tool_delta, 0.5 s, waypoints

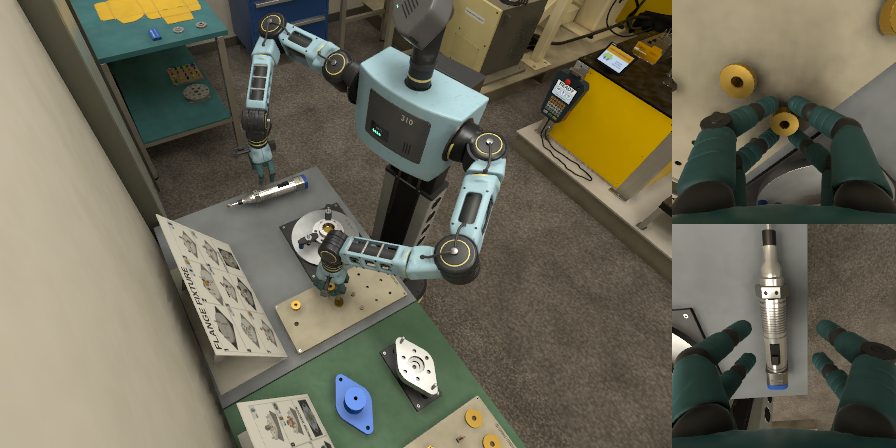R -198 979 918, 0 100 0, -43 0 90, 59, tips 19 -38 131, 19 38 131, -19 37 131, -19 -38 131. L 37 1064 542, 0 100 0, -96 0 27, 8, tips 19 11 131, 19 -13 131, -19 -12 131, -19 12 131. Base. Camera 1079, 4 81 59, 100 -5 0

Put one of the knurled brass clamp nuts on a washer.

R500500500500500500501t500500499i500501500m500501500r500499500 L500500500500500500492t500493500i500502500m500507500r500498500 B500500500
